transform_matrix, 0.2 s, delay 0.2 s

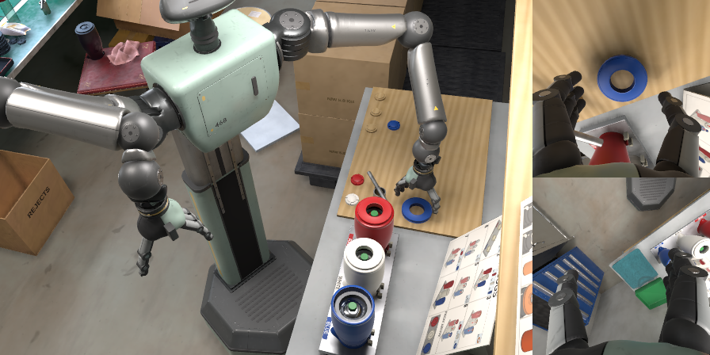R 383 -350 1368, -1 0 -100, 0 100 0, 126, tips 0 -75 145, 23 74 147, 0 74 147, -23 74 147. L 415 426 862, 0 0 -100, 100 8 0, 112, tips 0 66 145, 23 -64 147, 0 -63 147, -23 -63 147. Base. Camera 1053 -482 2300, -56 32 -76, 62 78 -12
right matrix: -1.000 0.000 -0.010 0.383 0.000 1.000 -0.004 -0.350 0.010 -0.004 -1.000 1.368; gripper: 0.126; thumb: 0.000 -0.075 0.145; index: 0.023 0.074 0.147; middle: 0.000 0.074 0.147; ring: -0.023 0.074 0.147
left matrix: -0.079 0.997 -0.004 0.415 0.997 0.079 -0.002 0.426 -0.002 -0.004 -1.000 0.862; gripper: 0.112; thumb: 0.000 0.066 0.145; index: 0.023 -0.064 0.147; middle: 0.000 -0.063 0.147; ring: -0.023 -0.063 0.147
base: 0.000 0.000 0.000

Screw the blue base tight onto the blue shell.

right matrix: -1.000 0.000 -0.010 0.383 0.000 1.000 -0.004 -0.349 0.010 -0.004 -1.000 1.368
left matrix: -0.077 0.997 -0.004 0.416 0.997 0.077 -0.003 0.425 -0.003 -0.005 -1.000 0.833; middle: 0.000 -0.064 0.147; ring: -0.023 -0.064 0.147
